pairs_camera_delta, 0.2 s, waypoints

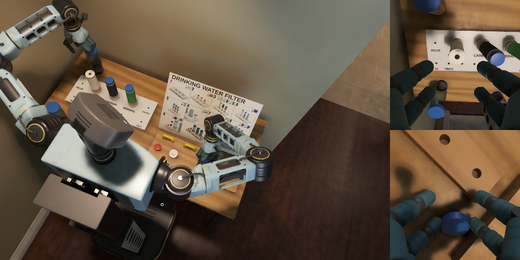R 64 145 1364, -8 78 62, -89 23 -40, 43, tips 19 -30 131, 19 30 131, -19 24 130, -19 -24 130. L -466 -332 1226, -8 42 91, 94 34 -7, 49, tips 18 33 131, 19 -32 131, -19 -33 131, -19 33 131. Base. Camera 1322, 8 -41 -91

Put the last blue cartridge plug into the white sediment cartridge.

R: position x=+2 y=-8 z=-17 rotation rx=-0.1 ry=+0.5 rz=+0.3 grip=+1 thumb thumb_x=+0 thumb_y=+0 thumb_z=+0 index index_x=+0 index_y=+1 index_z=+0 middle middle_x=+0 middle_y=-7 middle_z=-2 ring ring_x=+0 ring_y=+7 ring_z=-2 | L: rotation rx=+0.0 ry=+0.1 rz=+0.4 grip=+1 thumb thumb_x=+0 thumb_y=+0 thumb_z=+0 index index_x=+0 index_y=+0 index_z=+0 middle middle_x=+0 middle_y=+0 middle_z=+0 ring ring_x=+0 ring_y=+0 ring_z=+0 | base forward=+0 left=+0 turn_left=+0.0
